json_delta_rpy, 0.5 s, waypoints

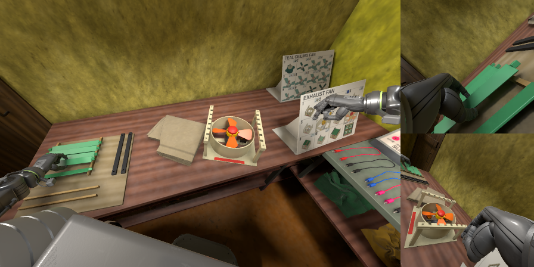R 580 -283 1083, 6 30 -95, 58 77 27, 0, tips 18 37 68, 15 40 104, 5 36 63, -8 34 56, -18 32 50. L 289 692 849, 40 18 -90, -82 -36 -43, 13, tips 13 -21 105, 12 -57 105, 6 -36 55, -8 -34 49, -18 -34 45. Base. Head 14 49. Camera 128 20 1414, 64 16 -75, 24 -97 0

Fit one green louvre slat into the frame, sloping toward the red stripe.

{"right": {"position": {"x": 0.0, "y": -0.2, "z": 0.0}, "thumb": {"thumb_x": 0.1, "thumb_y": 0.2, "thumb_z": 0.9}, "index": {"index_x": 0.5, "index_y": -0.4, "index_z": 0.6}, "middle": {"middle_x": 0.0, "middle_y": 0.0, "middle_z": -0.1}, "ring": {"ring_x": 0.0, "ring_y": 0.0, "ring_z": 0.1}, "little": {"little_x": 0.1, "little_y": 0.0, "little_z": -0.1}}, "left": {"position": {"x": 53.4, "y": -88.8, "z": 32.4}, "rotation": {"roll": -0.4, "pitch": 0.3, "yaw": -2.1}, "grip": 0.00, "thumb": {"thumb_x": 0.7, "thumb_y": -7.4, "thumb_z": -1.7}, "index": {"index_x": 1.4, "index_y": 6.8, "index_z": -1.6}, "middle": {"middle_x": 0.0, "middle_y": -0.5, "middle_z": -0.5}, "ring": {"ring_x": -0.5, "ring_y": -0.6, "ring_z": -0.6}, "little": {"little_x": 0.2, "little_y": -0.5, "little_z": -0.4}}, "base": {"forward": -0.1, "left": 0.0, "turn_left": 0.0}}
